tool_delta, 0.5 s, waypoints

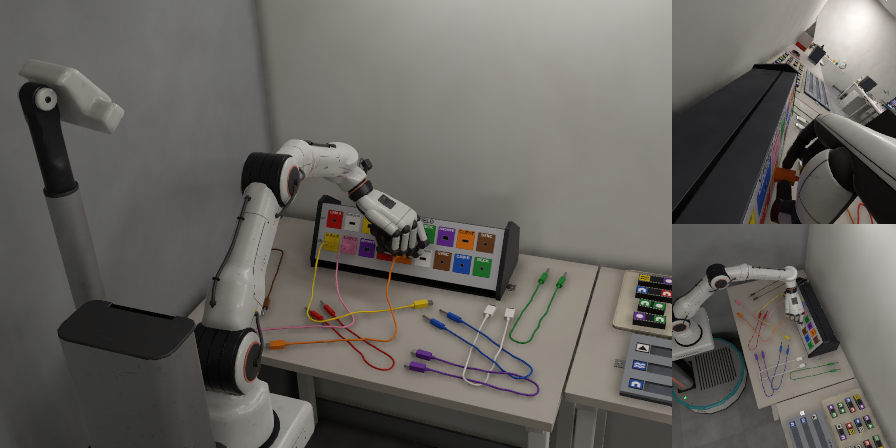R 87 1108 1753, 5 100 -3, 88 -6 -47, 8, tips 21 47 153, 25 88 158, 9 64 89, -14 61 79, -32 60 72. Base. Camera 1178, -3 50 87, 100 7 0

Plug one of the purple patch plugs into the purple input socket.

R480512457520489464505t502496501i500502499m500498516r500494510l501496510
